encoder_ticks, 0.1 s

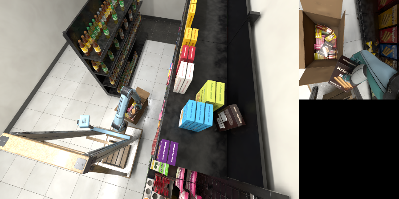R joints 12 40 -7 131 8 16 25, 595 -146 617, -49 46 -74, 43 -61 -66, 31, tips 15 22 124, 21 69 125, 4 67 125, -12 67 121, -27 82 109. Torso joints 456. Camera 46 -499 2352, 38 10 -92, 24 -97 -1
2180,2507,1970,3541,2138,2230,2336,31,15,22,124,21,69,125,4,67,125,-12,67,121,-27,82,109,456

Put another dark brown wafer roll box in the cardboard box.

2185,2608,2026,3477,2145,2211,2318,16,16,38,121,21,61,123,4,63,124,-12,64,120,-27,82,109,456
